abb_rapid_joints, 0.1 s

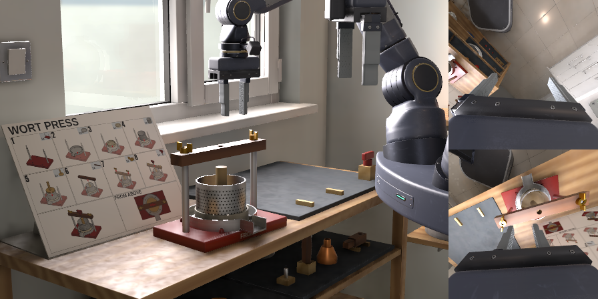R joints -11 28 0 89 -21 68 82, 491 -177 277, 0 0 -100, 89 46 0, 40. L joints 13 6 -5 79 -18 88 -18, 393 423 406, 0 0 -100, 0 100 0, 110. Torso joints 575. Base. Camera 708 1430 490, -12 -98 -18, -99 12 -1
T_ROB_R: MoveAbsJ [-11.0,28.0,-0.2,89.3,-21.3,67.8,82.3], vmax, fine, tool0;
T_ROB_R: g_MoveTo 39.6;
T_ROB_L: MoveAbsJ [13.1,6.1,-4.9,79.3,-18.4,88.4,-18.4], vmax, fine, tool0;
T_ROB_L: g_MoveTo 110.0;
Set_torso [575.3];
Set_base [0.0,0.0,0.0];

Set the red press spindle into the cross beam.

T_ROB_R: MoveAbsJ [-6.4,20.8,0.4,99.5,-22.6,63.8,70.0], vmax, fine, tool0;
T_ROB_L: MoveAbsJ [13.1,6.1,-4.9,79.3,-18.5,88.4,-18.4], vmax, fine, tool0;
Set_base [0.0,0.1,0.0];
